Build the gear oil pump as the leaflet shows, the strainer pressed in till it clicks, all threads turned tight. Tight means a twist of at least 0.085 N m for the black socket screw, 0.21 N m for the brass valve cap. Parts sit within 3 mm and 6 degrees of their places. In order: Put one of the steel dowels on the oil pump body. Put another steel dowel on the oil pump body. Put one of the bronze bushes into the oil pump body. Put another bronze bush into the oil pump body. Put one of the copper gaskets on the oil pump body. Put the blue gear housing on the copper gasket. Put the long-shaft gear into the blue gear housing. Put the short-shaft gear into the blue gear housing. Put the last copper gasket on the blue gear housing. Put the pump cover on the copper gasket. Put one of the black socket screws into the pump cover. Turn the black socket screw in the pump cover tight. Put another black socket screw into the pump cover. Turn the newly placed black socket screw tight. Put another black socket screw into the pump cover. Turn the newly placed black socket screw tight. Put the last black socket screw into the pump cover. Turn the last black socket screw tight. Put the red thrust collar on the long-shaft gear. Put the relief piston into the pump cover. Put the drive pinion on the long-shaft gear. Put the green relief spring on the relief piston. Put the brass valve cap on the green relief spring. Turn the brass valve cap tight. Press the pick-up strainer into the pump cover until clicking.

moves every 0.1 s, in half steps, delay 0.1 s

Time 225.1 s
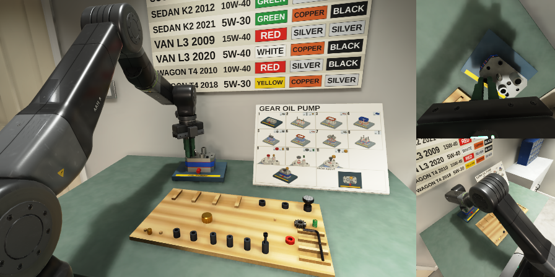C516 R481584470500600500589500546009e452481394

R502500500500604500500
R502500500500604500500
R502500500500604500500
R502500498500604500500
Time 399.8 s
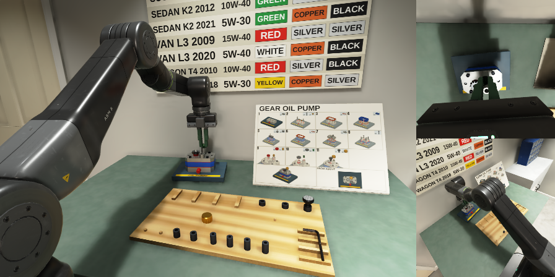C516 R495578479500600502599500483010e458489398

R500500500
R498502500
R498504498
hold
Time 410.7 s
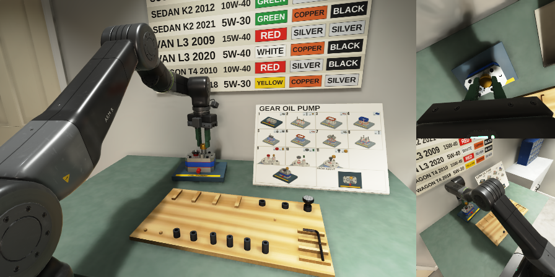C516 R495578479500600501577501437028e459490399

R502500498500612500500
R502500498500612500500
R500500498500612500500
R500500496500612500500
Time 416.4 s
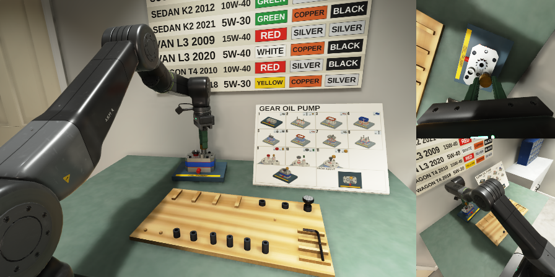C516 R495579479500600500473500596028e459490399

R498498496500570500500
R498498496500600500500
R500498498500610500500
R500498498500612500500
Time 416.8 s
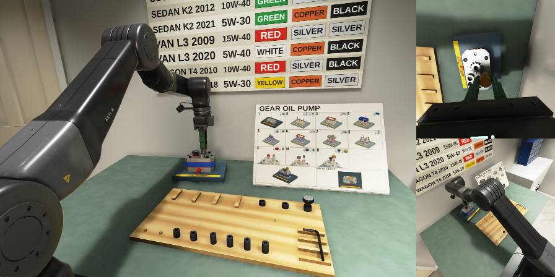C516 R495579479500600500526500597028e459490399

R500498498500612500500
R500498498500612500500
R500498498500612500500
R500498498500610500500
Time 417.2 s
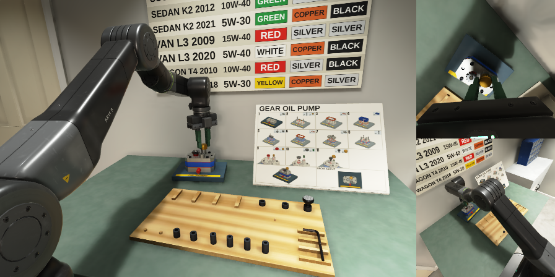C516 R495579479500600500589500545028e459490399

R500498498500610500500
R500498498500612500500
R500498498500612500500
R500498498500612500500
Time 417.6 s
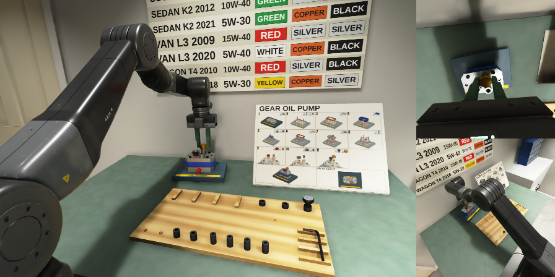C516 R495579479500600500593500464028e458490399

R502498498500612500500
R502498498500612500500
R502498498500610500500
R502498498500610500500
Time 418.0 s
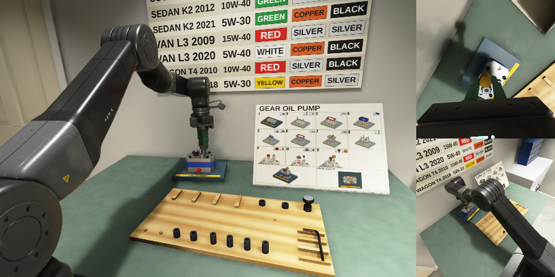C516 R495579479500600500536500407028e458490399

R502498498500612500500
R502498498500612500500
R502498496500612500500
R502498496500612500500
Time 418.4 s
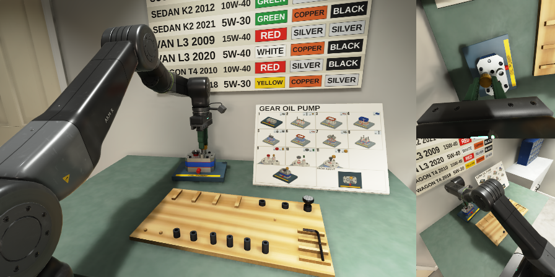C516 R495579479500600500455500411028e458490399

R502498496500612500500
R502498496500610500500
R502498496500610500500
R500498496500586500500
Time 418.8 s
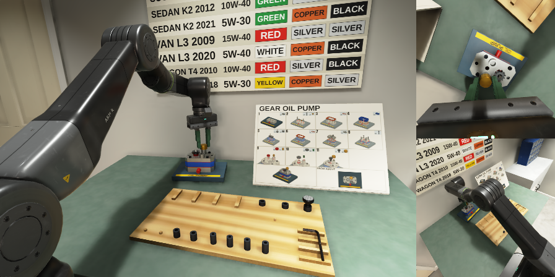C516 R495579480500600500404500473028e459490399

R500498496500544500500
hold
hold
R500498496500498500510
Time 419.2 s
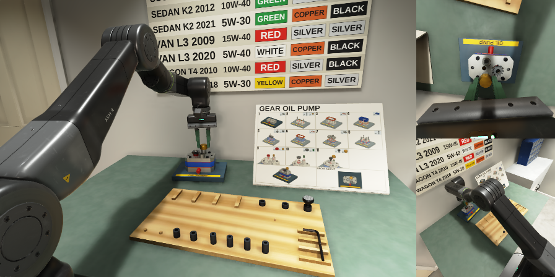C516 R495579480500600500400500502028e459490399

R500498496500498500507
hold
hold
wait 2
R500500498500492500500
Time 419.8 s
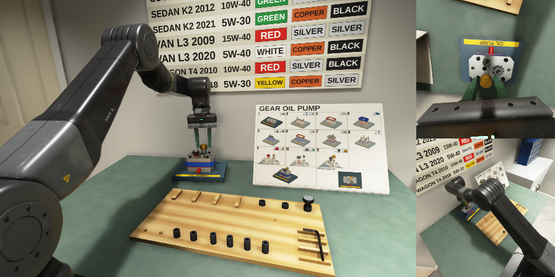C516 R495579479500600500400500502035e459490399

R500498498500454500500
R500498498500412500500
R498498498500392500500
R498498498500390500500
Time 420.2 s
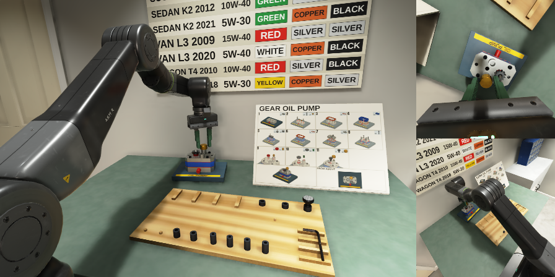C516 R495579479500600500409500459035e459490399

R498498498500390500500
R500498498500388500500
R500498498500388500500
R500498498502388500500
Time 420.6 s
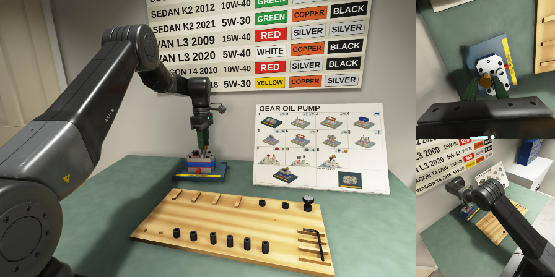C516 R495579479500600500469500405035e459490399

R498498498502390500500
R498498498500390500500
R498498498500388500500
R500498498500388500500
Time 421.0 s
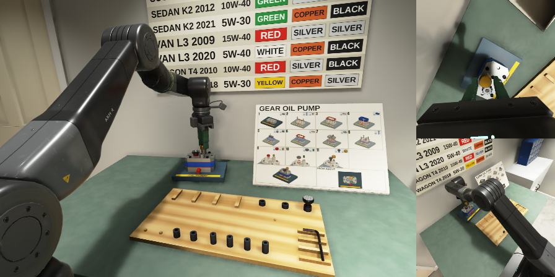C516 R495579479500600500549500413035e459490399

R500498498500390498500
R500498498500390498500
R498498498500388500500
R500498498500388500500
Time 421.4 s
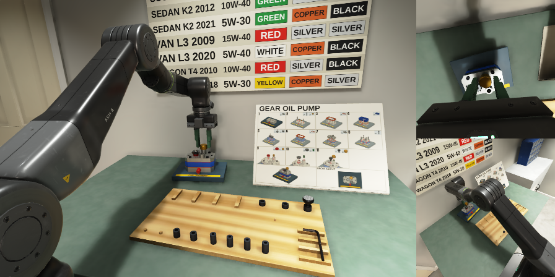C516 R495579479500600500598500478035e459490399

R500498498500388500500
R498498498500390500500
R498498498500390500500
R498498498500388500500
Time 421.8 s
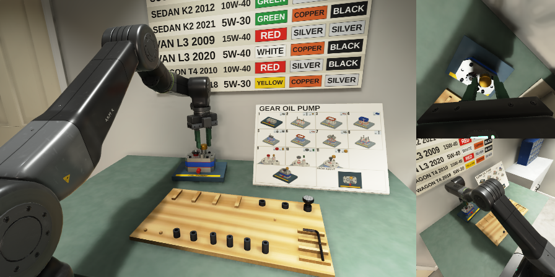C516 R495579479500600500582500558035e459490399

R500498498502388500500
R500498498502390500500
R500498496500390498500
R498498498500396498500
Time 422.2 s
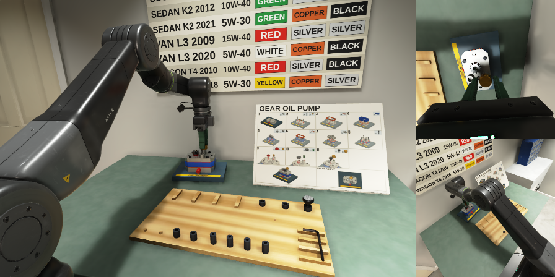C516 R495579479500600500512500599035e459490399

R498498498500434500500
hold
hold
hold
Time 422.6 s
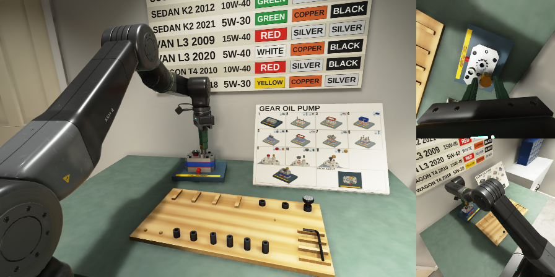C516 R495579479500600500473500596035e459490399

R500498498500500500465
hold
hold
hold
hold
